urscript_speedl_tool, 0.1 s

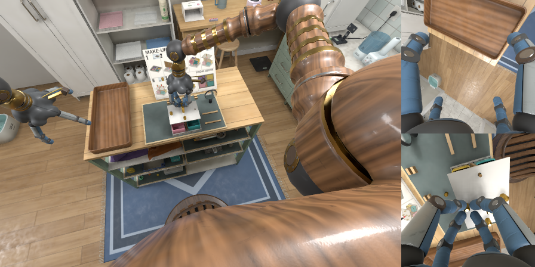R -104 702 576, -2 99 -10, -72 -9 -69, 18, tips 0 -18 177, 18 0 177, 0 20 177, -19 0 177. L -588 566 397, -19 91 36, 96 26 -15, 195, tips 0 110 179, 110 0 179, 0 -110 179, -110 0 179. Camera 1726, 0 88 48, 100 1 0

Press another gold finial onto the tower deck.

speedl(in_tool([-0.016, -0.002, -0.038, 0.00, 0.00, 0.00]), a=5) # right
rq_move(218) # right
set_thumb([0.000, 0.000, 0.000]) # right
set_index([0.000, 0.000, 0.000]) # right
set_middle([0.000, 0.000, 0.000]) # right
set_ring([-0.021, 0.000, -0.002]) # right
speedl(in_tool([0.000, 0.000, 0.000, 0.00, 0.00, 0.00]), a=5) # left
rq_move(0) # left
set_thumb([0.000, 0.000, 0.000]) # left
set_index([0.000, 0.000, 0.000]) # left
set_middle([0.000, 0.000, 0.000]) # left
set_ring([0.000, 0.000, 0.000]) # left
